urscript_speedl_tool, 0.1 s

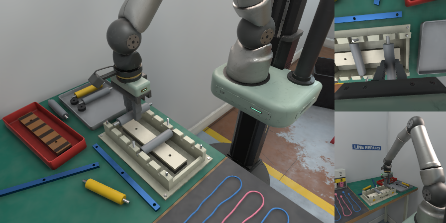R -98 458 543, 0 100 0, -70 0 72, 23. Base. Camera 539, -1 64 77, 100 1 0

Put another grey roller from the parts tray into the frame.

speedl(in_tool([0.009, -0.155, 0.031, 0.00, 0.00, 0.00]), a=5)
rq_move(255)
set_base([0.000, 0.000, 0.00])
